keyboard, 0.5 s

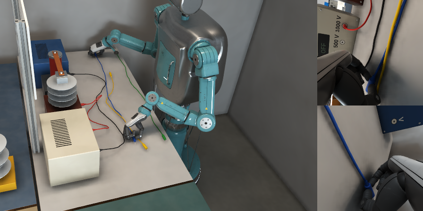R -272 1158 1982, -17 85 50, -94 0 -33, 2, tips 18 33 106, 19 57 108, 7 43 72. L 25 1158 1212, 18 85 -50, 94 0 35, 2, tips 17 -33 106, 18 -57 108, 7 -44 73. Base. Camera 1158, 8 61 79, 99 -13 0

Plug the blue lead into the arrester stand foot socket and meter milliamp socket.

R> a3 r33 s4 q11 l1 x2 thumb 0 -3 1 index -1 3 1 middle 0 0 -4 L> a5 r36 w3 e11 x2 thumb 0 2 1 index 0 -1 1 middle 0 0 -4
